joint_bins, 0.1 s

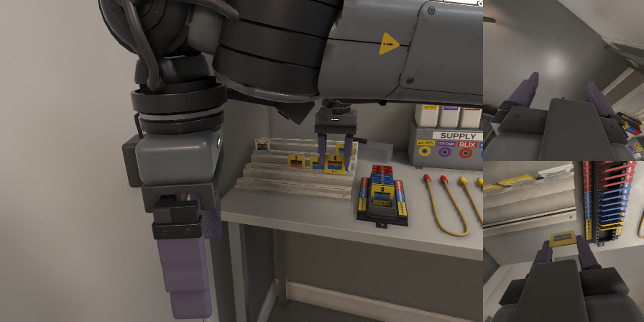R joints 59 63 -109 113 -49 -29 -118, 285 -316 117, 0 1 -100, -93 36 0, 50. L joints 20 -5 1 85 -17 -106 17, 539 199 221, 0 0 -100, 0 -100 0, 94. Torso joints 785. Base. Camera 487 438 397, 4 -94 -34, -100 -2 -6

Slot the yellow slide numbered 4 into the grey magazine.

122 126 126 137 130 117 134 129 128 128 128 128 128 128 128 255 128 128 128 128
